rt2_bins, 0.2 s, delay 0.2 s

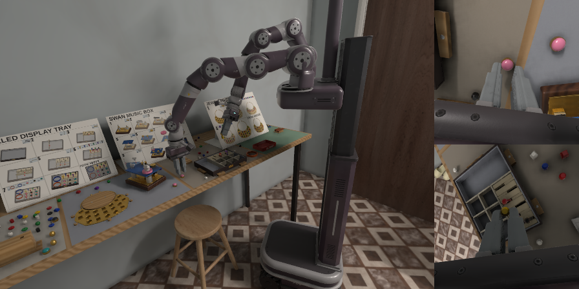R 408 130 136, 21 49 -85, 67 -71 -24, 11. L 524 391 35, 0 -1 -100, 46 89 -1, 18. Base. Camera -18 1133 497, 40 -84 -36, -91 -40 -7

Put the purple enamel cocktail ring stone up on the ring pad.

0 134 148 107 123 110 148 255 128 128 128 128 128 128 206 128 128 128
